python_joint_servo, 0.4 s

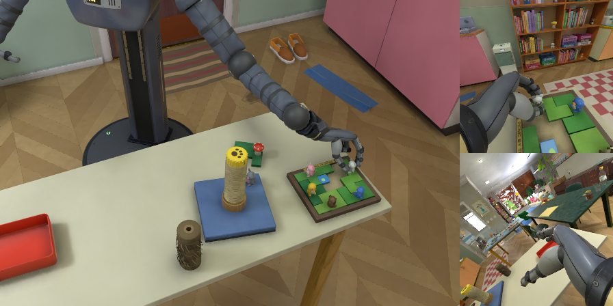R joints 35 29 -19 124 -140 61 -93, 565 -79 331, 31 90 -30, 95 -30 9, 96, tips 15 -12 123, 21 106 124, 4 106 125, -13 107 122, -28 104 102. L joints 12 41 29 67 -22 -70 106, 393 823 45, 35 47 -81, 63 -76 -17, 22, tips 15 -28 124, 24 -63 125, 6 -65 126, -10 -43 56, -22 -41 51. Torso joints 653. Base. Camera 1342 635 1022, -68 -12 -73, -21 98 4
right.servo_j([0.603, 0.506, -0.323, 2.167, -2.452, 1.057, -1.629])
right.gripper.move(0.096)
right.move_thumb(0.015, -0.012, 0.123)
right.move_index(0.021, 0.106, 0.124)
right.move_middle(0.004, 0.106, 0.125)
right.move_ring(-0.013, 0.107, 0.122)
right.move_little(-0.028, 0.104, 0.102)
left.servo_j([0.217, 0.722, 0.508, 1.162, -0.387, -1.230, 1.852])
left.gripper.move(0.022)
left.move_thumb(0.015, -0.028, 0.124)
left.move_index(0.024, -0.063, 0.125)
left.move_middle(0.006, -0.065, 0.126)
left.move_ring(-0.010, -0.043, 0.056)
left.move_little(-0.022, -0.041, 0.051)
torso.move(0.653)
base.move(0.000, 0.000, 0.000)

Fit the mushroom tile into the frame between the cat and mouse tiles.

left.gripper.move(0.033)
left.move_thumb(0.015, -0.023, 0.124)
left.move_index(0.024, -0.071, 0.125)
left.move_middle(0.006, -0.071, 0.126)
left.move_ring(-0.010, -0.041, 0.064)
left.move_little(-0.021, -0.039, 0.058)
